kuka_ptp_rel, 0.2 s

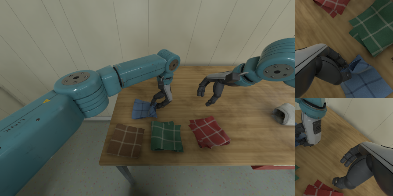R joints 101 66 -75 123 -105 74 -123, 513 -230 923, -10 17 -98, 99 10 -9, 44, tips 15 17 124, 21 76 125, 4 76 125. L joints 101 -12 -86 47 84 -92 -29, 553 -33 835, -3 62 -78, -4 78 62, 6, tips 15 -37 124, 21 -57 125, 4 -58 125. Torso joints 171. Base. Head 0 45. Camera 211 0 1225, 71 0 -71, 0 -100 0

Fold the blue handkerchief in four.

R: GRIP(44.4)
L: PTP_REL {A1 -0.04, A2 0.30, A3 0.31, A4 0.49, A5 0.08, A6 0.29, A7 0.17}
L: GRIP(16.0)
L: SET_thumb({thumb_x 0.4, thumb_y 1.1, thumb_z 0.1})
L: SET_index({index_x -0.5, index_y -1.7, index_z 0.0})
L: SET_middle({middle_x -0.2, middle_y -1.1, middle_z 0.1})
